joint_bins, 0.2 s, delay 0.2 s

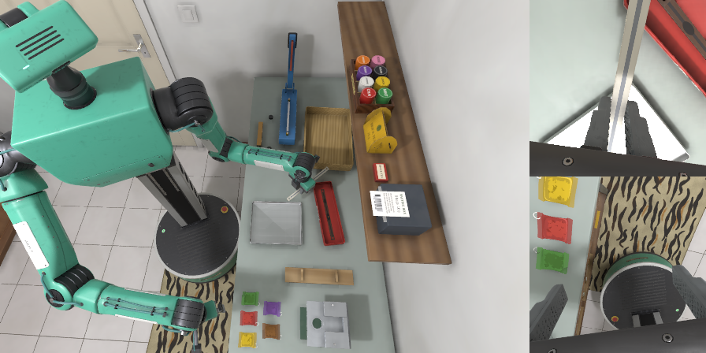R joints 50 3 -66 75 46 -96 61, 570 74 195, 0 0 -100, 0 -100 0, 110. L joints -15 6 52 112 16 -106 63, 222 578 117, 1 0 -100, 95 33 1, 15. Torso joints 866. Base. Camera 678 285 1229, -45 13 -88, 35 94 -4

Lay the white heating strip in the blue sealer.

128 128 128 128 128 128 128 255 118 125 150 125 136 132 131 26 128 128 128 128
